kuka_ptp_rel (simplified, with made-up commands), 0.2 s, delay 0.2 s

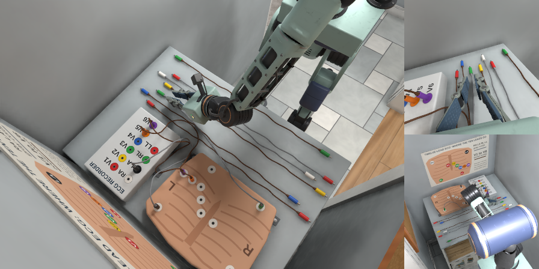R joints -17 55 -19 102 -56 48 -37, 516 -215 47, -1 -81 -58, -100 2 -1, 18. Torso joints 394. Base. Camera 800 171 828, -28 -28 -92, -61 79 -5

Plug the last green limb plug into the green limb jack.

PTP_REL {A1 1.66, A2 1.21, A3 -1.01, A4 -0.55, A5 -1.22, A6 -2.02, A7 -0.01}
